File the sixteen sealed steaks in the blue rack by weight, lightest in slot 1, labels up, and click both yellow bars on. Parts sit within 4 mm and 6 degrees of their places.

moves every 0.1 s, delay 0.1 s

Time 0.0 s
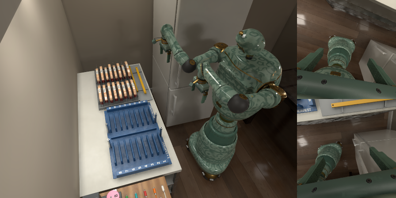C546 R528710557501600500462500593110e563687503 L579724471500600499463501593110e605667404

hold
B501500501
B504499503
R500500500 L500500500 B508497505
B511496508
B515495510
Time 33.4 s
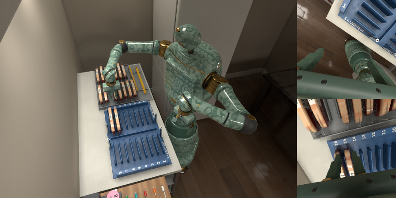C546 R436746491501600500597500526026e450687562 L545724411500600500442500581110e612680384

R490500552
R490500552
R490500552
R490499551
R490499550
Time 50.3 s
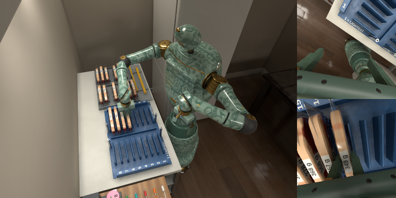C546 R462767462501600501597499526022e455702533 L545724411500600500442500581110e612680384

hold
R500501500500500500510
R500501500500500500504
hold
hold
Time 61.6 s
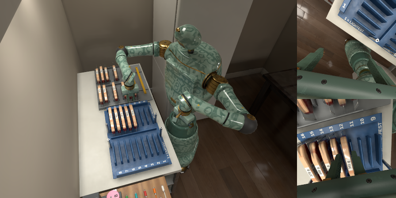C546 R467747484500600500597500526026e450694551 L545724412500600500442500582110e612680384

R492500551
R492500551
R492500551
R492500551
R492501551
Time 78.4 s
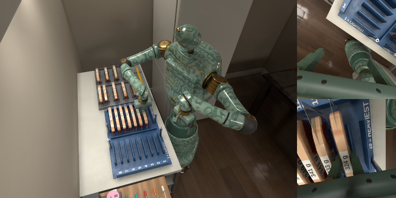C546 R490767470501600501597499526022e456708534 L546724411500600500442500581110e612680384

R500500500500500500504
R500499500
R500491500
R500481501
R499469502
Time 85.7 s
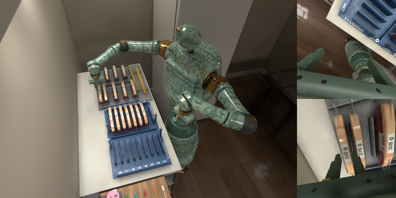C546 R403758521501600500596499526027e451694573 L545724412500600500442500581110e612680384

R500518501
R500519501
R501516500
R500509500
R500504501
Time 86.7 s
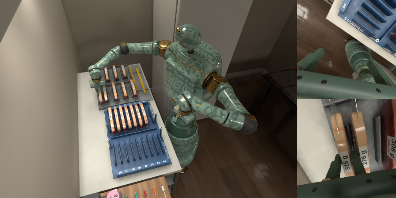C546 R403768521501600500597499526021e451698572 L545724412500600500442500581110e612680384

hold
R501498500500500500495
R501492500
R500482500
R500467500
R502456500
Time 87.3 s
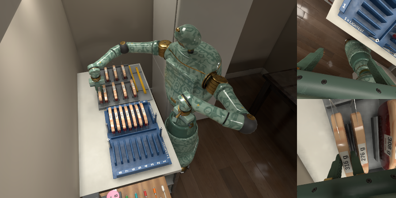C546 R403763521501600501597499526022e451697572 L545724412500600500442500581110e612680384

R506454498
R512458494
R524469488
R536480482
R543488478
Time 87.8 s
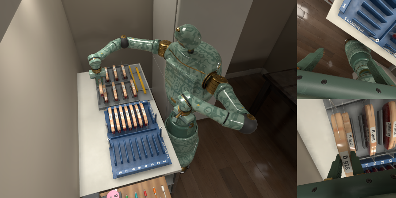C546 R410742517501600501597499526022e452687575 L545724412500600500442500581110e612680384

R546495476
R546498475
R546499475
R546499475
R547499476
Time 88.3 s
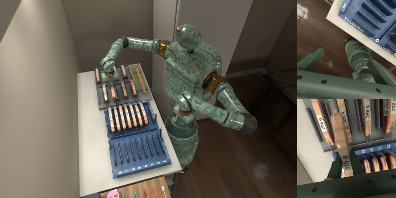C546 R435740504501600501597499526022e452686575 L545724412500600500442500581110e612680384

R546499476
R546499475
R546499475
R546499475
R546499476
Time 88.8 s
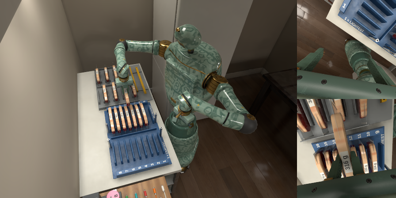C546 R461740491501600501597499526022e450687564 L545724411500600500442500581110e612680384

R546499476
R546499476
R546500476
R544504476e507510459
R542510478
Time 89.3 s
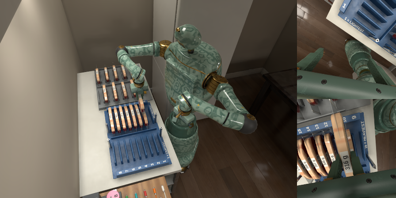C546 R486740479501600501597499526022e451689544 L545724411500600500442500581110e612680384

R532519483
R521526489
R510522496
R503515499
R500507501
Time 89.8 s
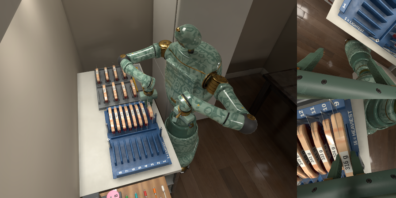C546 R499752472501600501597498526022e455698530 L545724411500600500442500582110e612680384

hold
hold
hold
R500507500
R500517500
R501525501500500501500
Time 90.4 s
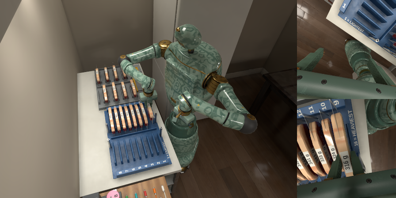C546 R499754472501600501596499526022e456700531 L545724411500600500442500581110e612680384

R501527501
R501522501
R500513500
R500505500
hold
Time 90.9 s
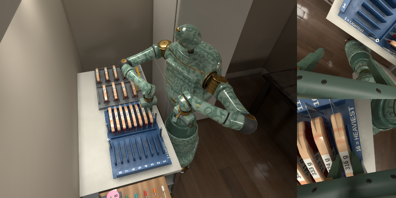C546 R499767472500600501597499526022e457707531 L545724411500600500442500581110e612680384

hold
hold
R500499501500499500510
R500499501500499500504
R501499500500500500500
hold
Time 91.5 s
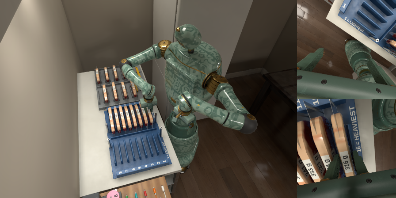C546 R499767473500600501596499527026e457707531 L545724411500600500442500581110e612680384

R500496500
R500488501
R500477502
R499465503e496483502
R493463511
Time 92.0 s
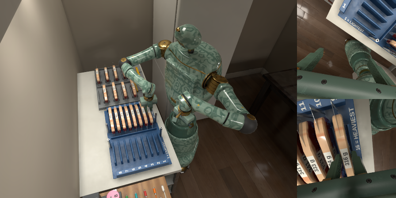C546 R499762473500600501596499527026e456704531 L545724411500600500442500582110e612680384

R485470523
R479479534
R474489541500501500500
R473497543
R473499544501502500500
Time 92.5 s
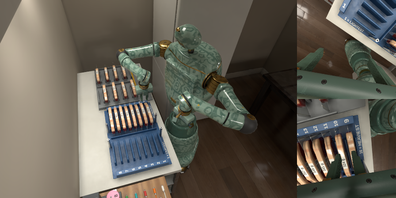C546 R489748486500600500596500526026e451695548 L545724412500600500442500582110e612680384

R474500544
R474500545500502500500
R473500546500502500500
R474500545501502500500
R475500546501503500500
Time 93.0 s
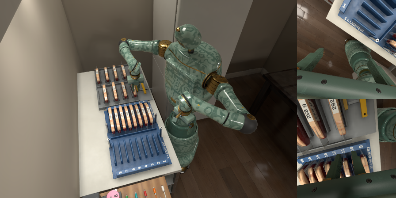C546 R474748510501600499597500523026e453693580 L545724412500600500442500581110e612680384

R475500545501504500500
R475500546501504500500
R476500546500503500500
R475500546500503500500
R475500546501503500500
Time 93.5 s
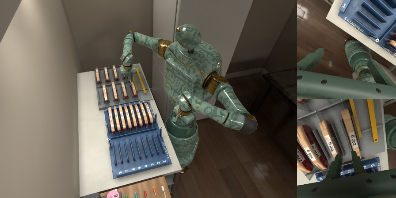C546 R459748535501600499599499517026e467691607 L545724412500600500442500581110e612680384

R476500545501503501500
R476500546501503501500
R476500546501503500500
R476500545
R476500545500501500500
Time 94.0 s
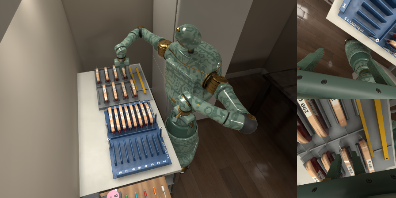C546 R445748560501600500599499512026e483690622 L546724412500600500442500581110e612680384

R476500546e514502509
R477500544501501501500
R479499540
R484499532
R489500521
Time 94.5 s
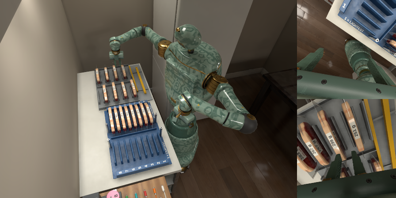C546 R432748585501600499599499510026e490689627 L545724412500600500442500581110e612680384

R494500511
hold
R500499500500501500500
hold
hold
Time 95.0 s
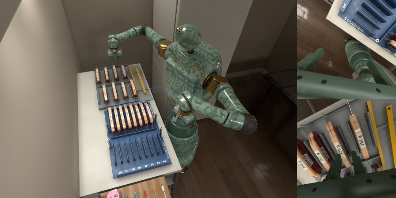C546 R429748591501600500600499509026e491689627 L545724412500600500442500581110e612680384

R500500500 B501504503
B506514510
B511528520
B515540529
B518548535
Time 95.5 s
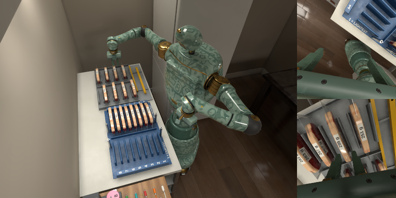C546 R428748581501600499599499512026e489689618 L550724405500600499440501580110e618680378

B519550537
B518547534
B515540529
B510527520
B505512509
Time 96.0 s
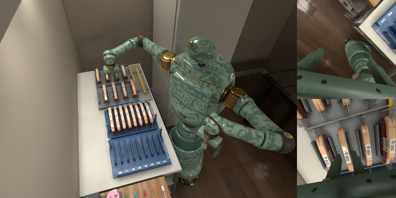C546 R430747533501600500597499525026e485689580 L574725375500600500430500571110e643680359

hold
hold
hold
hold
hold
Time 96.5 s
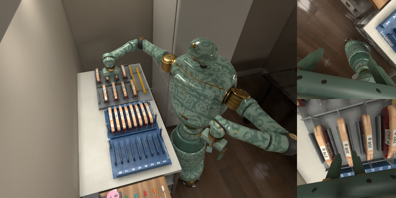C546 R430748529501600500596499527026e485689575 L576724373500600500429501570110e646680357

hold
hold
hold
hold
R501504500
